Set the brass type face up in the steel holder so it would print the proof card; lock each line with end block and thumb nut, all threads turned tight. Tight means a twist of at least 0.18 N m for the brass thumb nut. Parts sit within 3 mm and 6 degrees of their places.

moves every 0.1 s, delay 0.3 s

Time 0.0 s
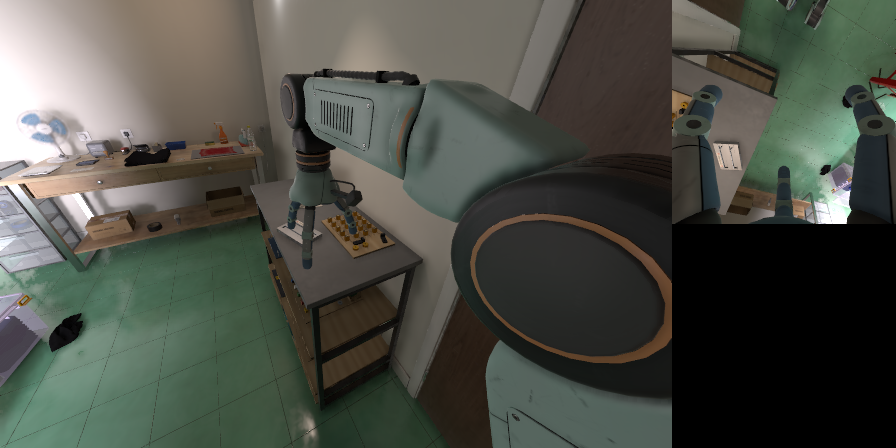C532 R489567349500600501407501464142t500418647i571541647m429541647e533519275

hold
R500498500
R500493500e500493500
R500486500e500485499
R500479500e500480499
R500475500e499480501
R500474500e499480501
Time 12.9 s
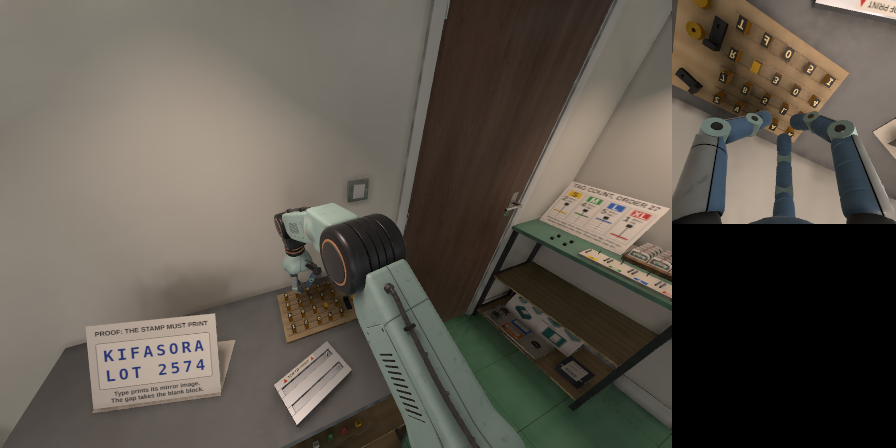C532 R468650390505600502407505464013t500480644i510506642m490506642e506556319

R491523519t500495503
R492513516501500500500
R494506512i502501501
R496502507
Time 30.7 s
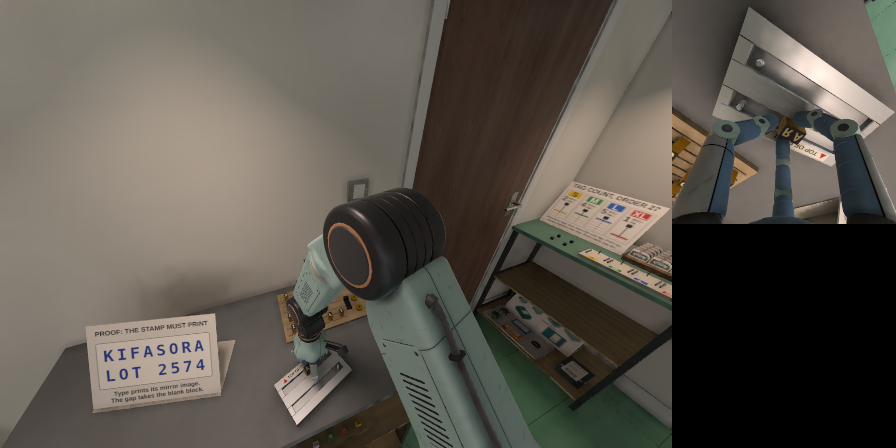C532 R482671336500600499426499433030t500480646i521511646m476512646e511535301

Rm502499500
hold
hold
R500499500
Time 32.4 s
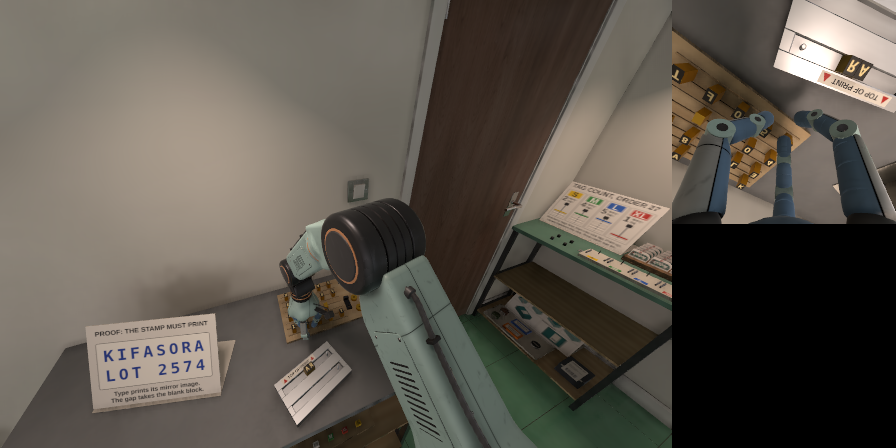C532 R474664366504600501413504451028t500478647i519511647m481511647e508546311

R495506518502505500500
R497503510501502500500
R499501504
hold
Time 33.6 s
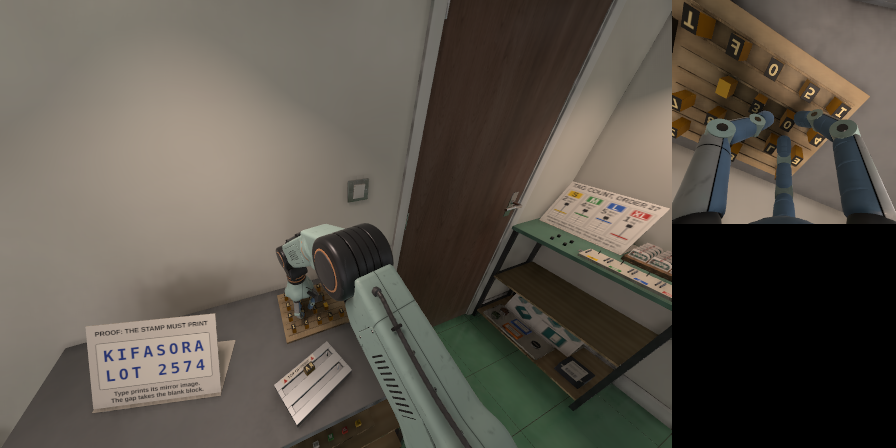C532 R470669382507600502407507463028t500478647i519511647m481511647e504559319

hold
hold
hold
Rt500505500i495497500m504497500
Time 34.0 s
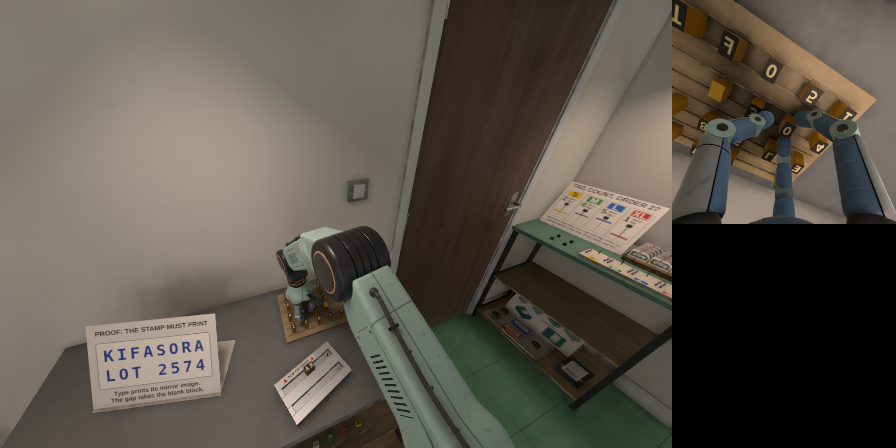C532 R470672382507600502407507463028t500478647i519511647m481511647e504560320

hold
Rt500505500i495497500m505497500
Rt500505500i499500500m501500500
Rt500505500i499500499
Rt500505500m500501499
Rt500505500
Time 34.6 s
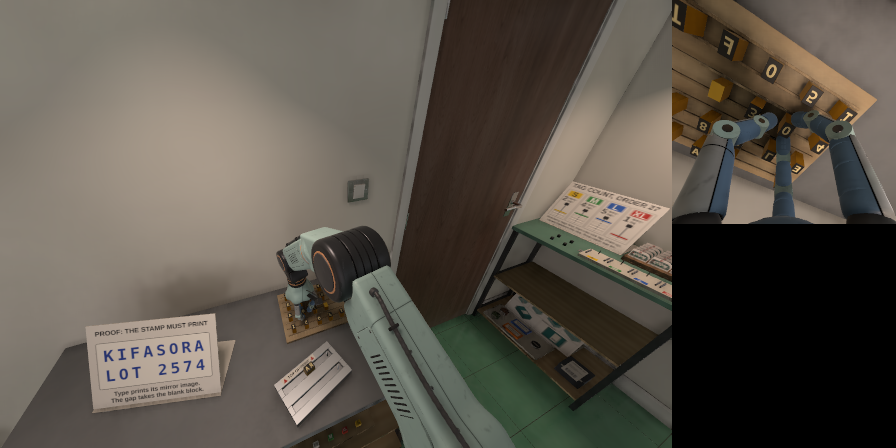C532 R470672382507600502407507463020t500483647i516508648m483509647e504560320

Rt500505500
Rt500505500
Rt500502499i496498499m503499499
Rt500504497i491495496m509495496
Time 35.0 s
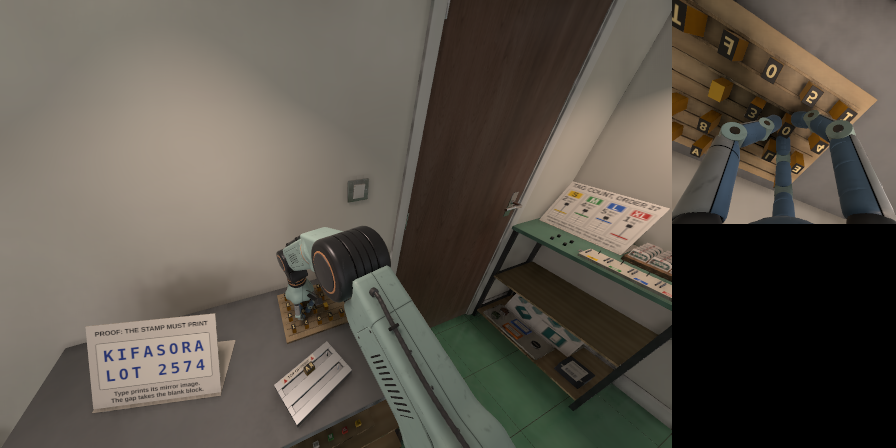C532 R470672382507600502407507463016t500490647i517509647m482510647e504560320

Rt500508495i486493493m514492493
R500497500t500509495i485493492m515492492
R500492500
R501486498500499500500
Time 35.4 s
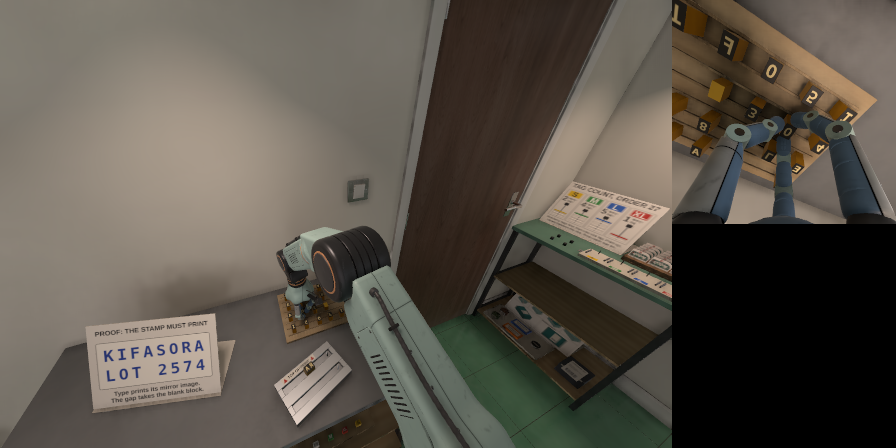C532 R470672382507600502407507463013t500492646i515508647m483509646e504560320

R502481495m514494493
R505481487500497501500
R508486477499495501500
R512492466498492502500
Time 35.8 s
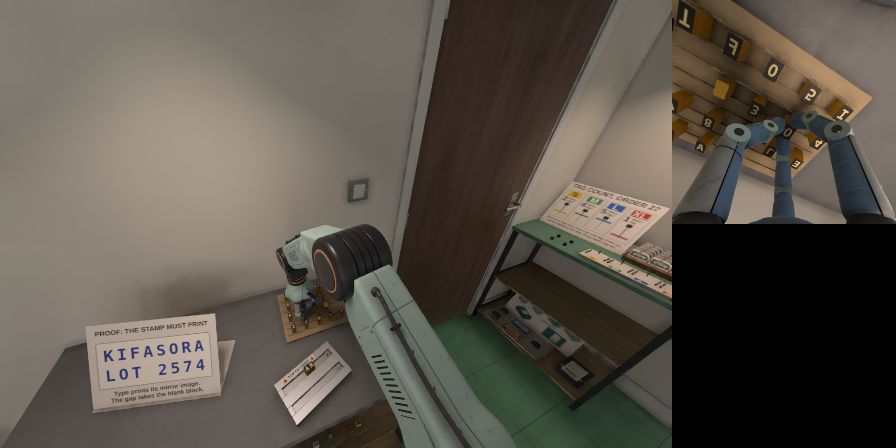C532 R470668382507600503408507463012t500493646i515507646m484508646e505556318

R515497457498490502500
R518500452498489502500
R519501450498488502500
R518502452498488503500
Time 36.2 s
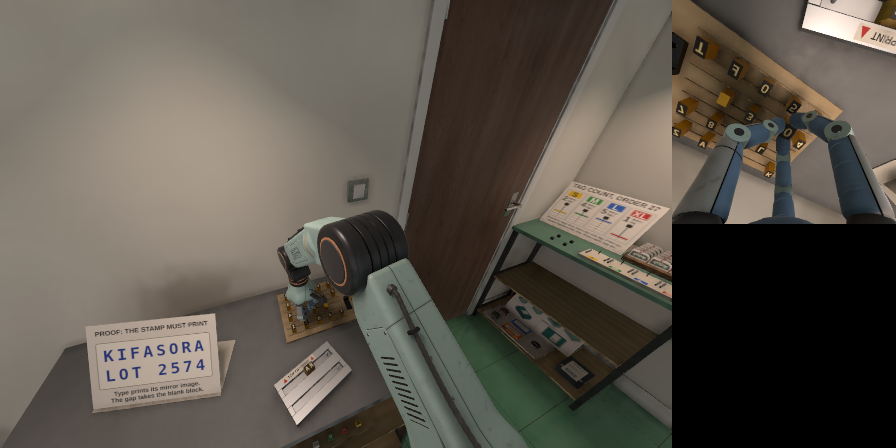C532 R474663370504600502411504454012t500493646i515507646m484508646e509544310

R516503456498489503500
R513503465499492502500
R509503475499494501500
R505503486
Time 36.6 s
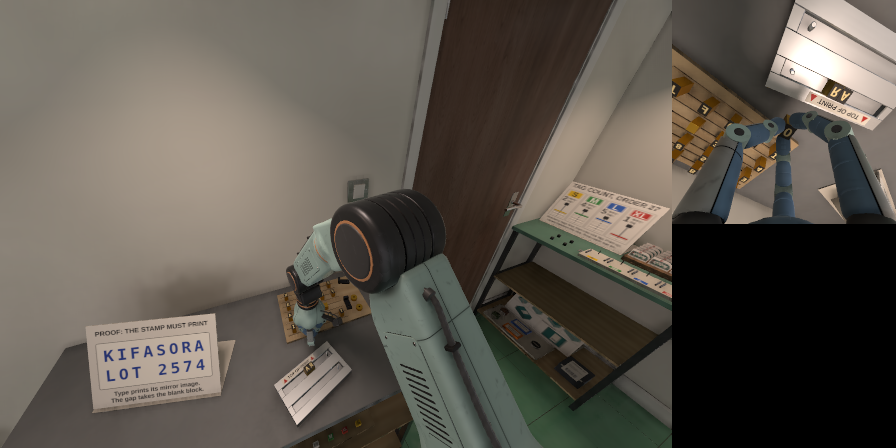C532 R482663349500600500421500439012t500493646i515507646m484508646e514534301

R502502494499499500500t500507496i485495493m515494493
hold
hold
hold
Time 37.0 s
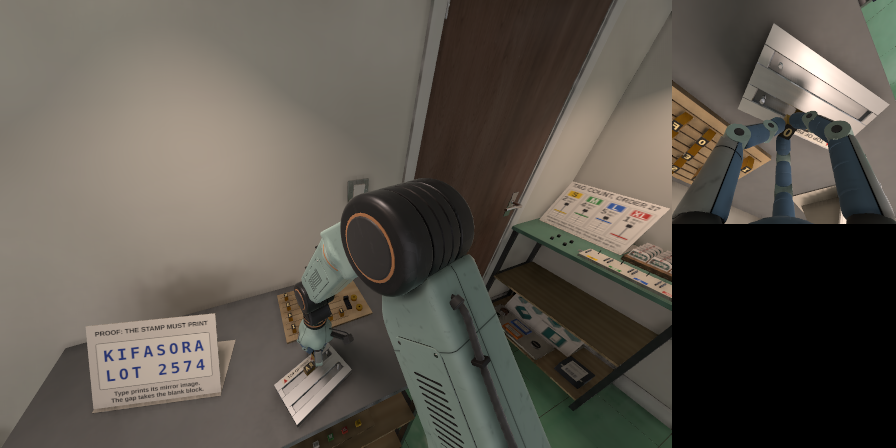C532 R485665340498600500425498434012t500493646i515507646m484508646e516531298

hold
R500503500500500498500
R499506499501500496500
R499508499
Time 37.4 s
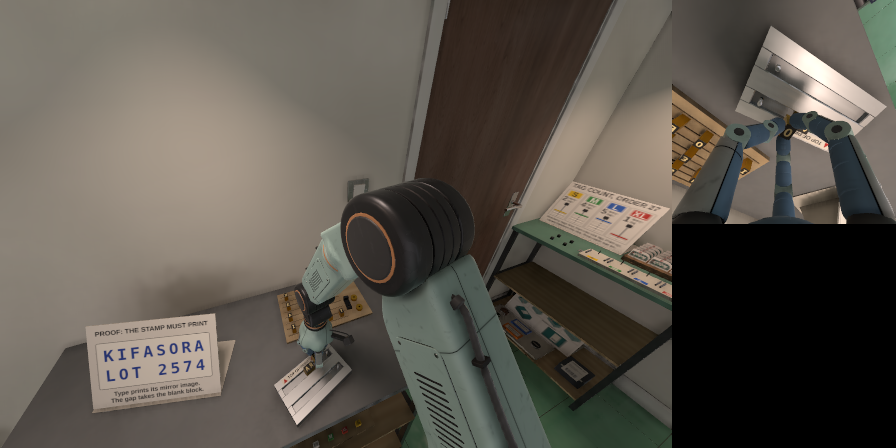C532 R485665340498600499425498434011t500493645i514508646m484508646e516531298

R500509500500500498500
R500509500
R500508500
R500506500
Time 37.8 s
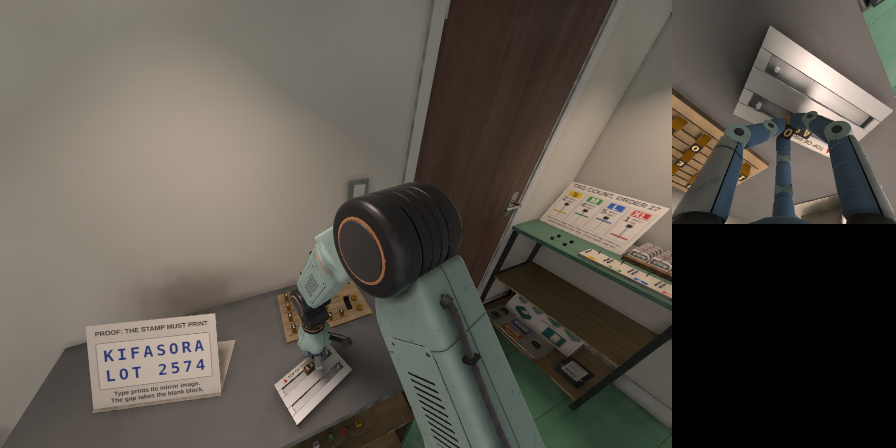C532 R485668340503600499425502434011t500493645i514508646m484508646e513533300

R500505499
R498503498i484495492m516495493
R496502496
R495501495
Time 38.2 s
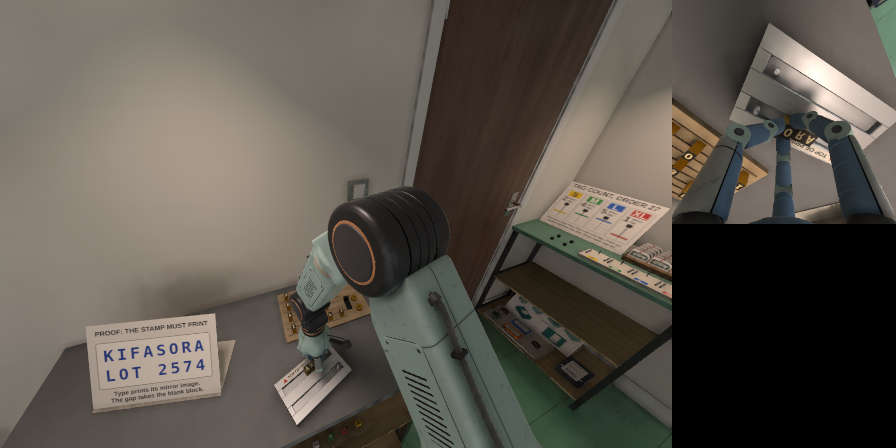C532 R485671339503600500425502434011t500493645i514508646m484508646e512535301

R494500494
R495499495
R496499496
R498500498
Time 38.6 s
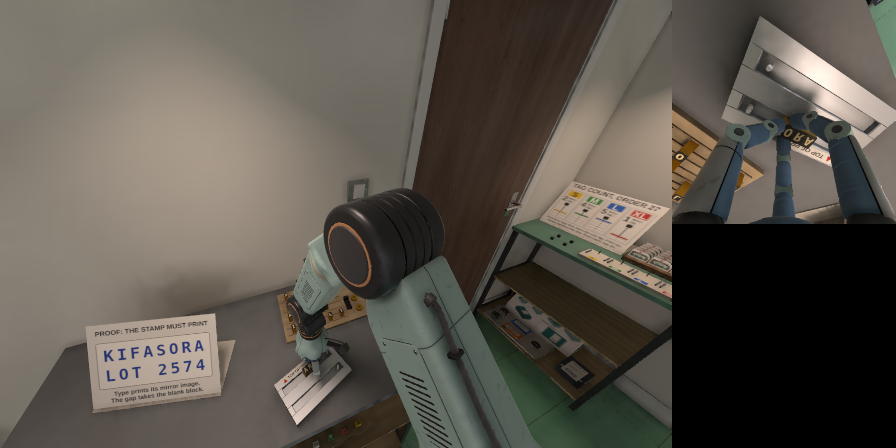C532 R483671337503600500425502434012t500494645i514508646m484509646e511535301

hold
hold
Rt500506497m516495492
Rt500504498i488496494m512496494
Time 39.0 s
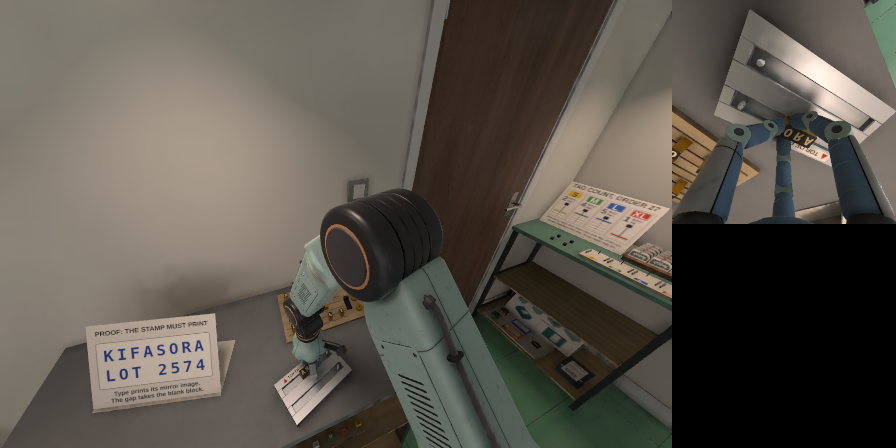C532 R482671337503600500425502433012t500494645i514508646m484509646e510535300

Rt500501499i496499498m504499498
Rt500499500i501501500m499501500
Rt500497500i503502500m497501500
Rt500495500i504502500m496502500
Rt500487501i506504500m494504500
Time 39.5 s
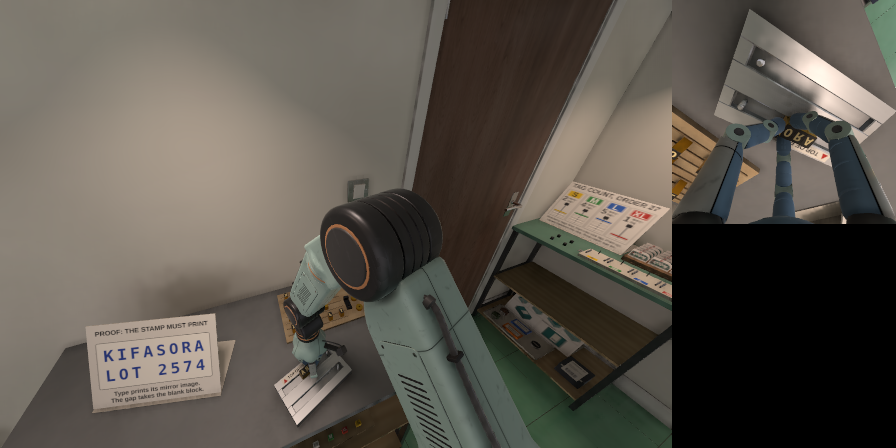C532 R482671337503600500425502434013t500493645i515508646m483509646e510535300

Ri503502500m496503500
Rt500492501i500501500m501500500
Ri499499500m504498500
hold
